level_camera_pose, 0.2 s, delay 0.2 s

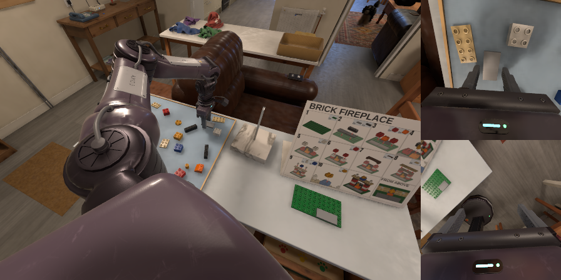R 515 280 -77, 3 100 1, 51 -1 -86, 110. L -20 611 614, 0 100 0, -37 0 -93, 46. Base. Head 54 50. Camera 633, 0 77 63, 100 0 0
R629570231503600501551499414110 L495653404500600500463500407046 B500500500 E500500

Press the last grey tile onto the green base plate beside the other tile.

L495653404500600500463500407000
